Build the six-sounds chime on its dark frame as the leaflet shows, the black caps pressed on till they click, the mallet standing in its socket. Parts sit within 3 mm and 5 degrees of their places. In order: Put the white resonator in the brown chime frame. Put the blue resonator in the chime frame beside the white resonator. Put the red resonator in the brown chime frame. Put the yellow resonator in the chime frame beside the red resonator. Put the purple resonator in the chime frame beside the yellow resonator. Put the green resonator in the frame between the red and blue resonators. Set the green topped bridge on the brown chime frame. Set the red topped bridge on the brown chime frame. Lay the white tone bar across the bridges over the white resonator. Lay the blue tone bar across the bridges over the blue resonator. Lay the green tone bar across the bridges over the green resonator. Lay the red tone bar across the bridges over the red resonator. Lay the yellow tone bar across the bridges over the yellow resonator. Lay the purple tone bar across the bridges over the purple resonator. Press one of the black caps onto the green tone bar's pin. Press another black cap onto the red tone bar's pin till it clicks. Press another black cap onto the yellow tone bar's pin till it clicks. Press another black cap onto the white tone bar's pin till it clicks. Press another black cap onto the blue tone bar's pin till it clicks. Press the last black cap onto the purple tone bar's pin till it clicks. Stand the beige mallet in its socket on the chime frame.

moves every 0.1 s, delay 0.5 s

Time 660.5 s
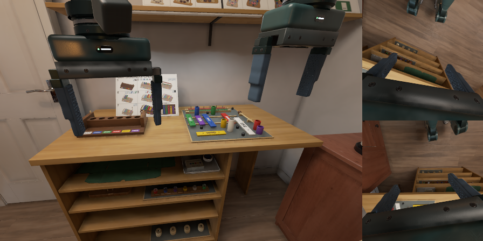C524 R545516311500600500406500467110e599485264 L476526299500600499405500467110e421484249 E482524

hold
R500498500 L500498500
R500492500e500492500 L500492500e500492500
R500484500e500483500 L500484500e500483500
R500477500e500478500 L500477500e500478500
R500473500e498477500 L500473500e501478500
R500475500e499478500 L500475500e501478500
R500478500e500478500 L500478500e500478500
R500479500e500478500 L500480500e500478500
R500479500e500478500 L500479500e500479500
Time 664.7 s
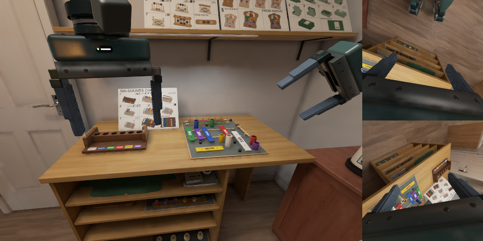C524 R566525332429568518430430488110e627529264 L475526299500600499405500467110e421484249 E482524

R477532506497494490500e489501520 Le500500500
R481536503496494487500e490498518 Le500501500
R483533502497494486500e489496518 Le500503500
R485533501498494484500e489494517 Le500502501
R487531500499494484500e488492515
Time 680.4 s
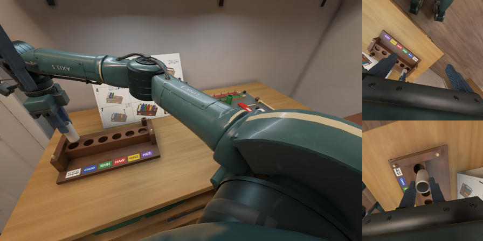C538 R406575331500600500467500594030e480531326 L441519278501600500434500425110e418478208 E452538

hold
hold
R500504500501500500500
R500509500
R500513500
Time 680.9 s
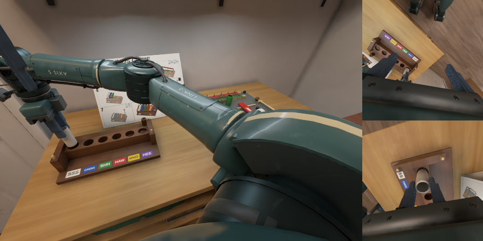C538 R405578329500600499467501594030e479532325 L441519278501600500434500425110e418478208 E452538

R500514500
R500514500
R500515500
R500514500
R500514500
R500512500
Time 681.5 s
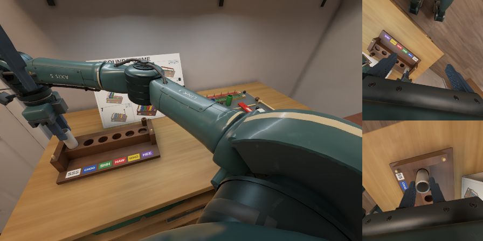C538 R404580329500600500467500594030e479533325 L441519278501600500434500425110e418478208 E452538

R500509500
R500505500
hold
hold
R500501500500500500510
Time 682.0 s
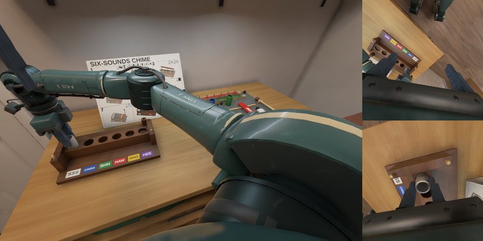C538 R404589329500600500467500594030e479537326 L441519278501600500434500425110e418478208 E452538

R500501500500500500508
hold
hold
hold
hold
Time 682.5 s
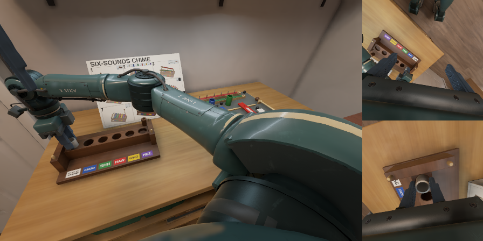C538 R404591329500600500467500594030e479538326 L441519278501600500434500425110e418478208 E452538

R499490500
R502480501500500500511
R514473508
R528472516
R539477523
R545485525
R549490527
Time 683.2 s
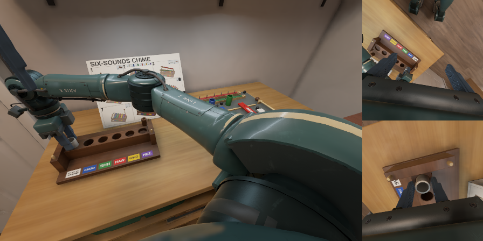C538 R404590329500600500467500594038e479538326 L441519278501600500434500425110e418478208 E452538

R549493528
R549495528
R550497528
R550498527
R550498527
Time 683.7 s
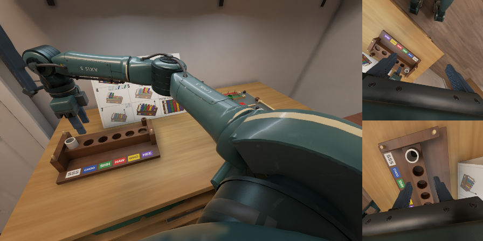C538 R419578338500600500467500594049e494533338 L441519278501600500434500425110e418478208 E452538

R549499528499499499500
R549500528
R549501528
R550501528
R550502527
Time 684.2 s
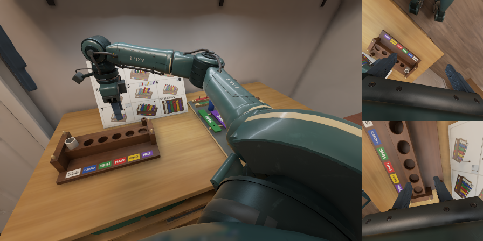C538 R443575351500600500467499594049e519533348 L441519278501600500434500425110e418478208 E452538

R549502528
R549503528
R549503528
R549504527
R549505527
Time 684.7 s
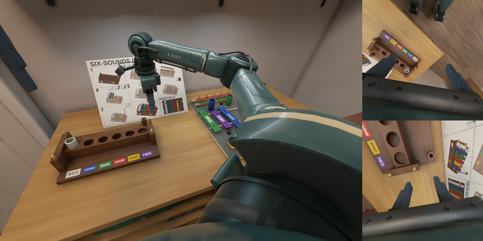C538 R472575368500600500466500594049e542535349 L441519278501600500434500425110e418478208 E452538

R549506527
R549507528500500500500
R549508528
R549509527
R547511526
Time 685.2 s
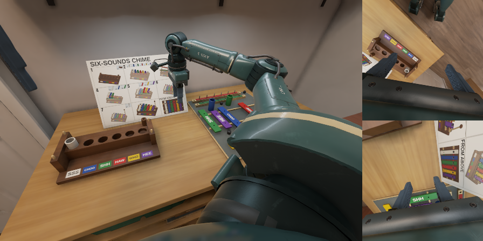C538 R495576382500600500466500594049e560537345 L441519278501600500434500425110e418478208 E452538

R543513524
R532516518
R519516511
R508510505
hold
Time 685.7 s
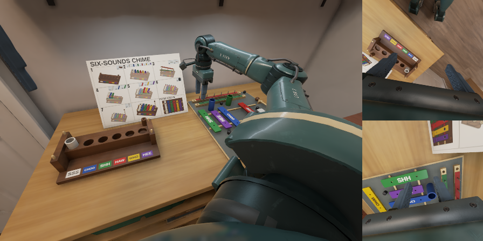C538 R523580398500600500466500594049e570538341 L441519278501600500434500425110e418478208 E452538

hold
hold
R500504499500499500500
R500509499
R500513499
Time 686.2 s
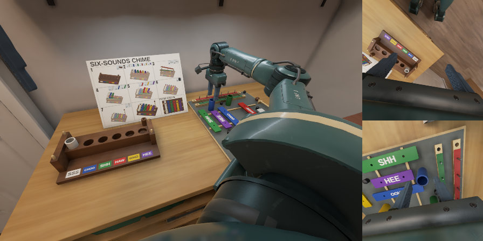C538 R538587407500600500466500594049e572539340 L441519278501600500434500425110e418478208 E452538

R500515499
R500513500
R500509500
R500505500
hold
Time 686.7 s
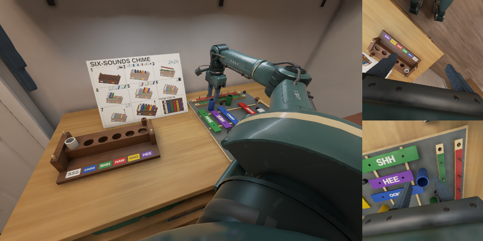C538 R538590407500600500465500594049e572540340 L441519278501600500434500425110e418478208 E452538

hold
R500500500500500500475
hold
hold
hold
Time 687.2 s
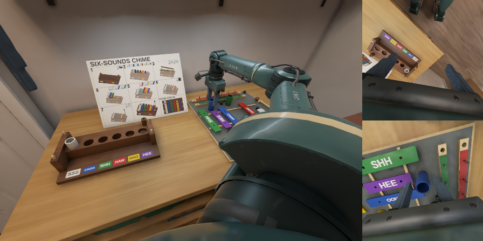C538 R538595407500600500465500594049e572540340 L441519278501600500434500425110e418478208 E452538

hold
hold
hold
hold
R500490500
R497479499e500494501
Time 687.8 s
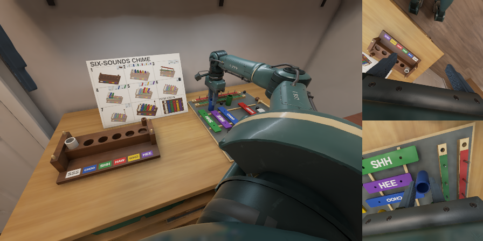C538 R538595407500600500465500594030e572541340 L441519278501600500434500425110e418478208 E452538

R485471492e499492501
R472470484
R461475477
R455480474
R452484473
R451486472
R451488472e482494508 Le500501500
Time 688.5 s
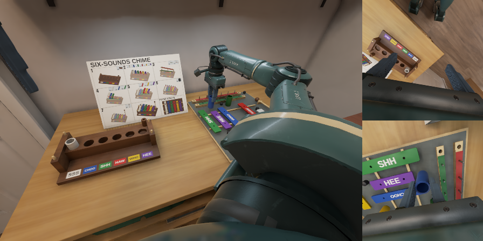C538 R535588405500600500465500594030e572539340 L441520278501600500434500425110e418478208 E452538

R451490472
R451491472
R451492472
R451493472
R450494471e466493508
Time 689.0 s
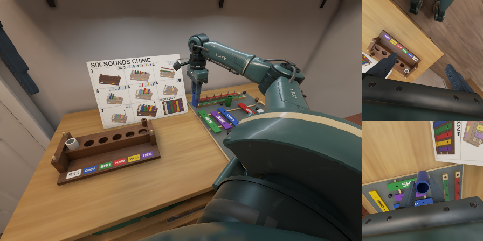C538 R515578393500600500465500594030e567538342 L441520278501600500434500425110e418478208 E452538

R450495471
R450495471
R451496472
R451498472
R450499471
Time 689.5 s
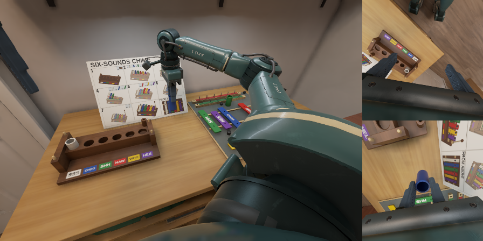C538 R487573376500600500465500594030e553536347 L441520278501600500434500425110e418478208 E452538

R450499471
R450500471
R451501471
R451504472
R451506472500501501500
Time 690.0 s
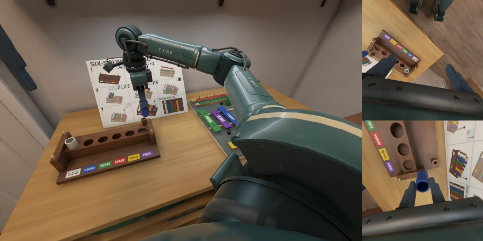C538 R460570360501600499465501594030e532532349 L441519278501600500434500425110e418478208 E452538

R453510473
R457514475
R470518483
R483520490
R494513497
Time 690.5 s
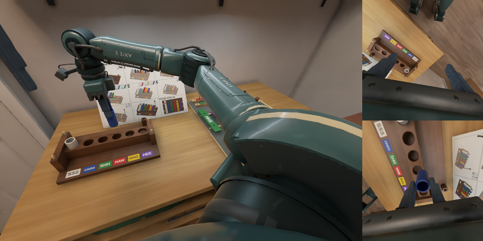C538 R437570346501600499465501594030e507531344 L441519278501600500434500425110e418478208 E452538

hold
hold
R500500500
R500501500
R501505500501499500500
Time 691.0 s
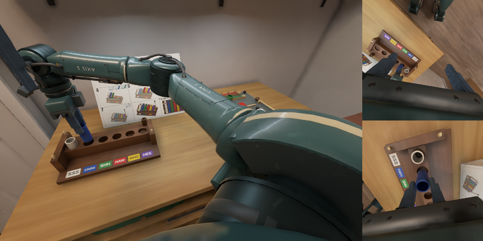C538 R417577333500600499466501594030e490533335 L441519278501600500434500425110e418478208 E452538

R502509501
R501513501
R500514501
R500516500
R500515500
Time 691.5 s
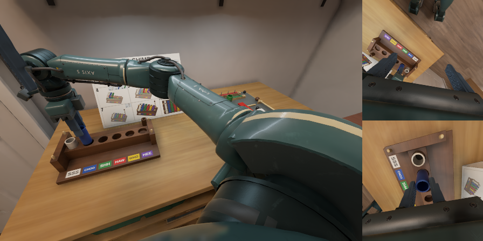C538 R415580333500600499466501594030e490534335 L441519278501600500434500425110e418478208 E452538

R500513500
R500510500
hold
R501503500
hold
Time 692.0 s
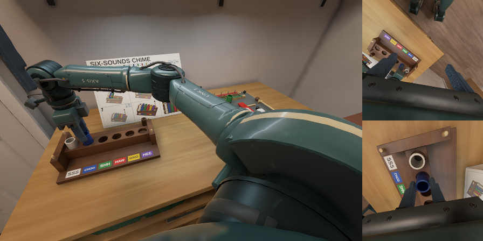C538 R416587333500600500465500594030e491537336 L441519278501600500434500425110e418478208 E452538

hold
R500500500500500500500
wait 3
R500500500500500500510
R500500500500500500508
hold
hold
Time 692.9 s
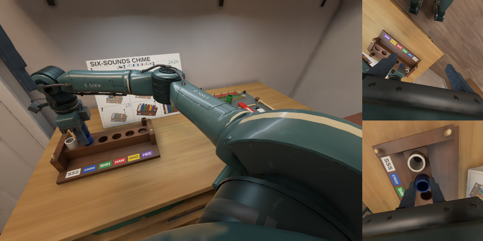C538 R416590333499600500465500594030e491539336 L441519278501600500434500425110e418478208 E452538

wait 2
R500492500
R504483500500500500511
R518476503500502500500
R534476507499505500500
R547480509499507500500
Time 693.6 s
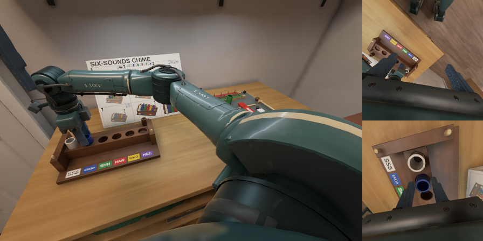C538 R416590333499600500465500594038e491539336 L441519278501600500434500425110e418478208 E452538

R553486510500508500500
R554490511500508499500
R555492511499508499500
R556493510499508499500
R556494510500508500500
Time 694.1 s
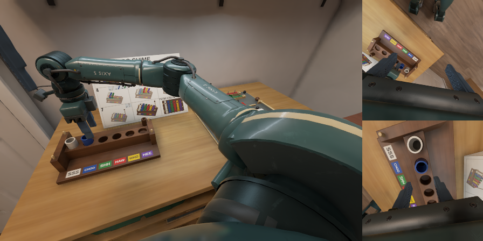C538 R426580335499600499470500595049e498535340 L441519278501600500434500425110e418478208 E452538

R556495511500508499500
R556496511499508499500
R556496511499508500500
R557497511500508499500
R557497511500508499500
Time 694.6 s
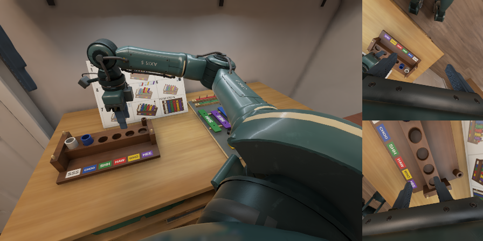C538 R452575340499600500482500598049e525535349 L441519278501600500434500425110e418478208 E452538

R556497511499508499500
R555498510499509499500
R556499510500509500500
R556499511500508500500
R556499511500508499500
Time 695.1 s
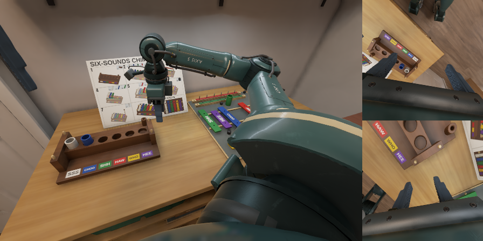C538 R484573347499600500498500600049e554536347 L441519278501600500434500425110e418478208 E452538

R555500511500508499500
R555500511500508500500e532506467 Le500500501
R556500511500508500500
R556502510500508499500
R556503510500508499500e523493466 Le500500500
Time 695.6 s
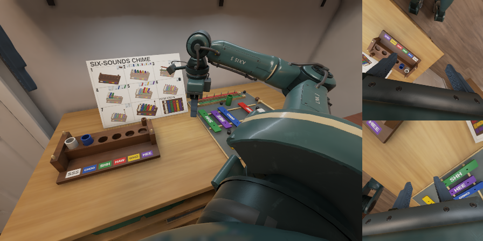C538 R514572353499600500514500599049e581538334 L441519278501600500434500425110e418478208 E452538

R556502511500508499500e520482465
R556502511500508500500e516475467
R556502511500508500500e511479473
R556503511500508499500
R555505510500508499500
